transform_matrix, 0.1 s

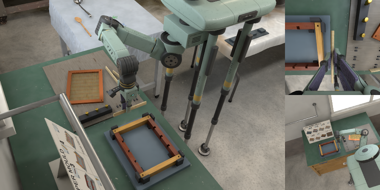R 585 185 112, -1 -1 -100, -1 -100 1, 7. Base. Camera 963 899 990, -38 -60 -70, -86 50 4
matrix: 1.000 -0.008 -0.007 0.585 -0.009 -1.000 -0.009 0.185 -0.006 0.009 -1.000 0.112; gripper: 0.007
base: 0.000 0.000 0.000

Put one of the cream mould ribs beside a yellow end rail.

matrix: 1.000 0.000 -0.004 0.594 0.000 -1.000 -0.001 0.246 -0.004 0.001 -1.000 0.109; gripper: 0.000
